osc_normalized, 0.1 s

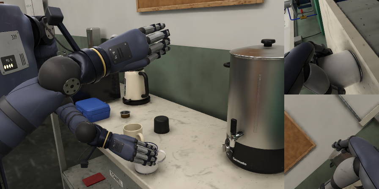R 513 -69 482, 2 100 1, 96 -2 29, 96, tips 15 -12 123, 21 106 124, 4 106 125, -13 107 122, -28 104 102. L 470 120 53, 58 64 -51, -74 67 0, 79, tips 16 0 124, 21 -94 125, 4 -93 125, -12 -93 121, -28 -90 109. Camera 633 -652 531, -19 93 -30, 98 18 -6

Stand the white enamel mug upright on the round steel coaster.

[0.000, 0.000, 0.000, 0.000, 0.000, 0.000, -1.00, 0.000, 0.000, 0.000, 0.000, 0.000, 0.000, 0.000, 0.000, 0.000, 0.000, 0.000, 0.000, 0.000, 0.000, 0.000, 0.000, 0.000, 0.000, 0.000, 0.000, 0.000, -0.76, 0.000, 0.007, 0.000, 0.000, -0.013, 0.000, 0.000, 0.000, 0.000, 0.000, -0.012, 0.000, -0.007, -0.019, -0.006]
